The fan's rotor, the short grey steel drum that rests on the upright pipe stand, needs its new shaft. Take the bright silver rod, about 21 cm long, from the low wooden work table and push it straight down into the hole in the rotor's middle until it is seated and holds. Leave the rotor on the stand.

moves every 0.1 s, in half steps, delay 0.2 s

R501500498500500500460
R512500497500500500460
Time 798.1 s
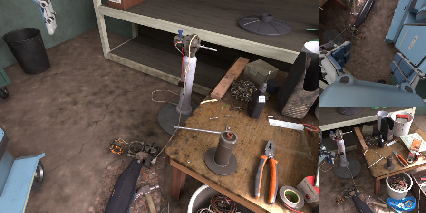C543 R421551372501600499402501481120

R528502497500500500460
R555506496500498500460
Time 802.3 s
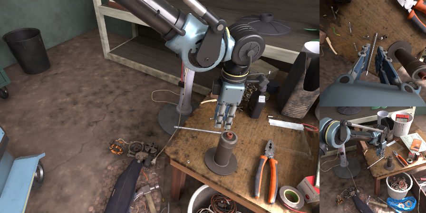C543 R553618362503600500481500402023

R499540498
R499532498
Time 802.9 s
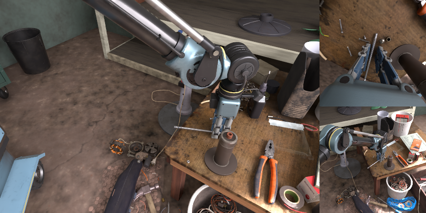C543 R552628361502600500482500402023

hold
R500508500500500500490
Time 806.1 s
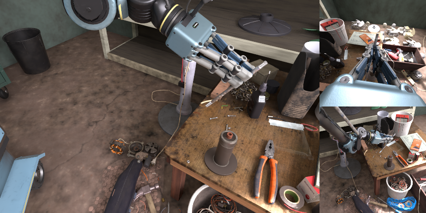C543 R543558340580542457446517417007

R477498485491516465500
R478504487491516465500
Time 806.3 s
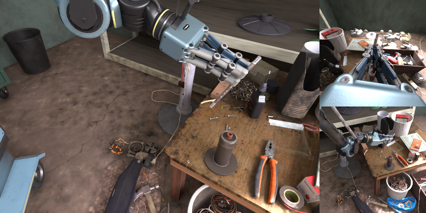C543 R540557340582531452444521420007

R483512490491516467500
R487518491492514471500
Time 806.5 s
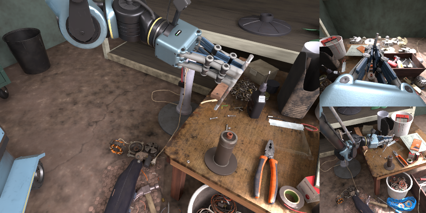C543 R538556338582519447443526422007

R493526487494512477500
R498530486495510481500
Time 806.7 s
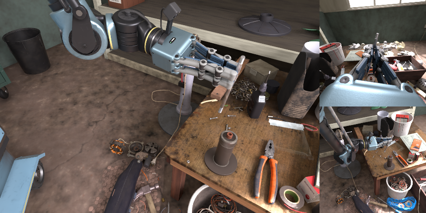C543 R536557338581509442443530424007

R503528489
R506522492
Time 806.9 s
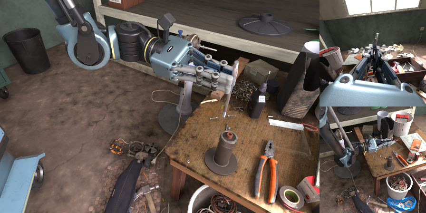C543 R535560336580501439442533425007

R505512495
hold
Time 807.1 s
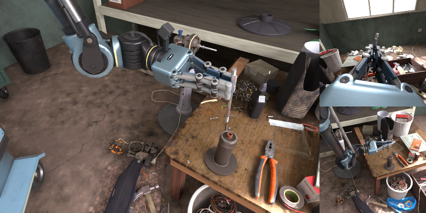C543 R536563336579498438442534426007

R501500498
hold
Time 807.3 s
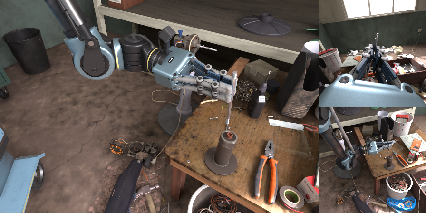C543 R536564335579498438442534426007

hold
hold
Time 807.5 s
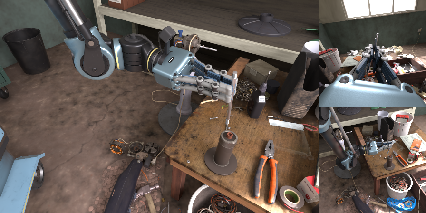C543 R536564335578498438442534426007

hold
R501500498
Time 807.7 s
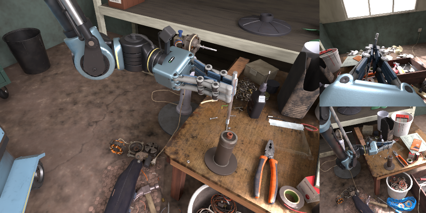C543 R536564335578498438442534426007

hold
hold
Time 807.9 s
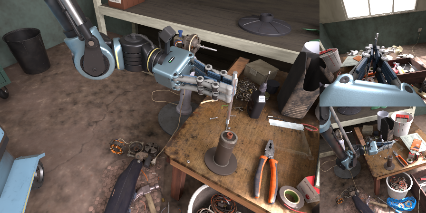C543 R536564335578498438442534426007

hold
R504502484
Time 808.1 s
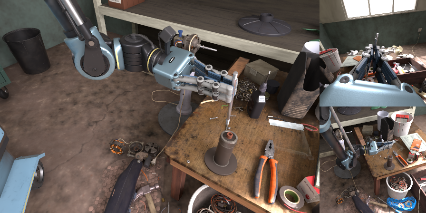C543 R536564335578498438442534426007

R507504471
R508506467
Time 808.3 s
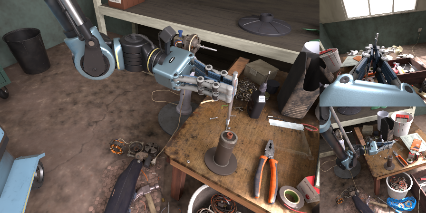C543 R536564335579498438442534426007

R505508478
R503510487
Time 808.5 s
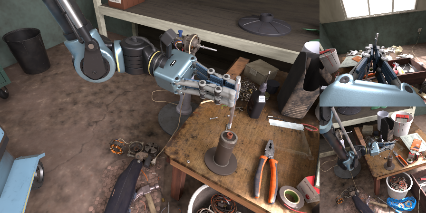C543 R537564332578498438442534426007

R502510491
R501508496
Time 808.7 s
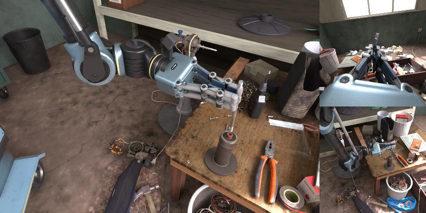C543 R538565330579498438442534426007

hold
hold
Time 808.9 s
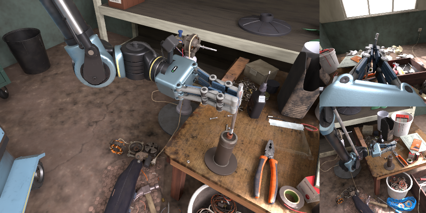C543 R538566329579498438442534426007

R502502499
hold
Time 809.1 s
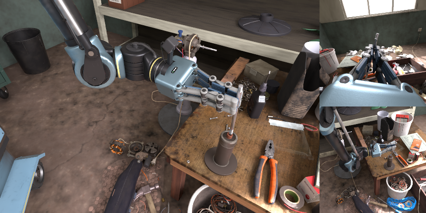C543 R538566329578498438442534426007

hold
R498502494
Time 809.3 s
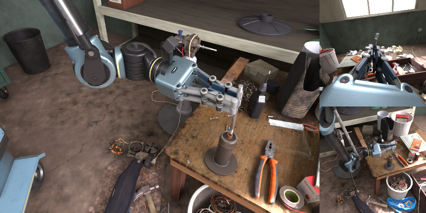C543 R538566329578498438442534426007

R496502491
R499502490
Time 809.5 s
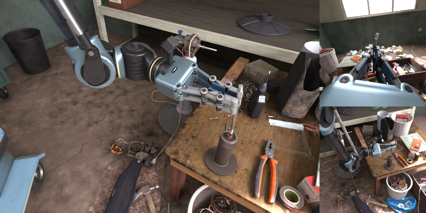C543 R538566329578498438442534426007

R504500493
R505500495496500501500
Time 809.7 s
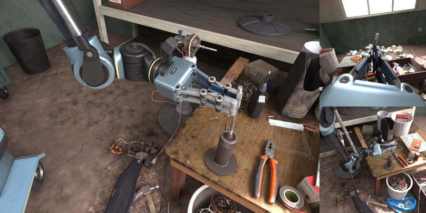C543 R537567328579498438442534426007

R504498499493500504500
R509496510486500510500
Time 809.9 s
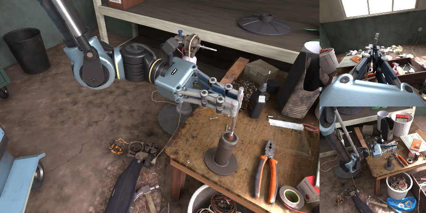C543 R538567328579498438442534426007

R515492519483500513500
R519492524481500515500
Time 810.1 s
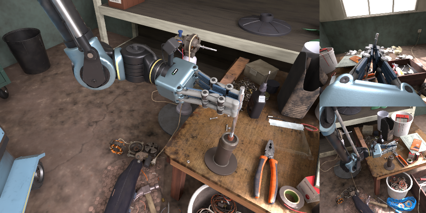C543 R538566328579498438442531425007

R519494524481500515500
R519498526479500516500
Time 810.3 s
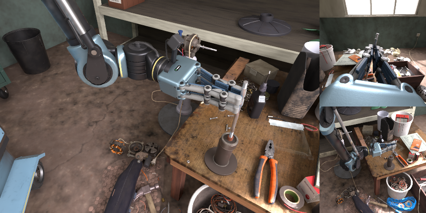C543 R540566330579498438440523423007

R520500528479498516500
R519502526483498513500
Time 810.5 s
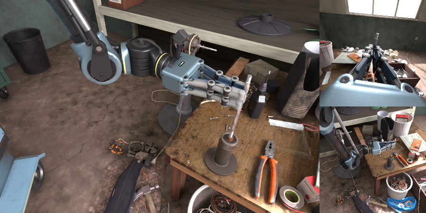C543 R542565333579498438439514422007

R516504521488500509500
R509504512
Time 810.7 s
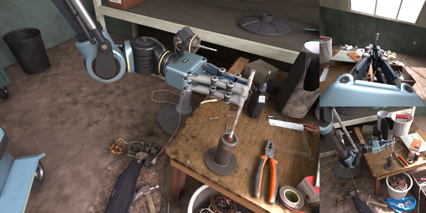C543 R544565336579498439439505421007

hold
hold
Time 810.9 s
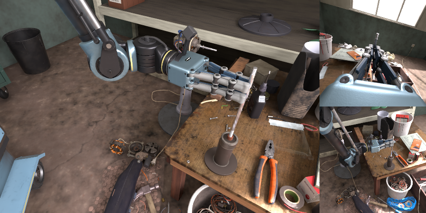C543 R545566338579498438438500421007

R500508500
R500518500
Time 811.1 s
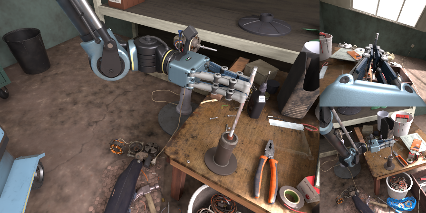C543 R545566338579498438438500421007

R502536499
R501550498
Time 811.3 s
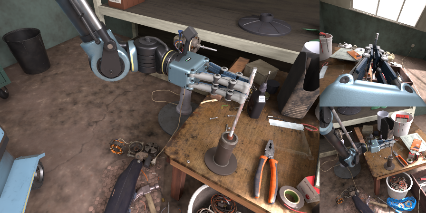C543 R545567338579498439438500421007

R501564498
R499570498
